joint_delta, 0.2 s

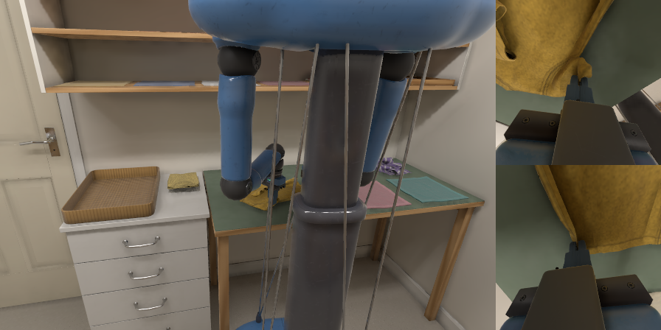R joints -11 3 93 0 -96 -94, 448 -145 22, 0 0 -100, 97 26 0, 3. L joints -32 -8 107 0 -99 -17, 337 52 37, 0 0 -100, -76 -65 1, 4. Torso joints 747. Base. Camera -725 264 620, 93 -9 -36, -9 -100 2

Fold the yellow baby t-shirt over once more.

R500507500500493500502 L509511510495478456502 B500500500
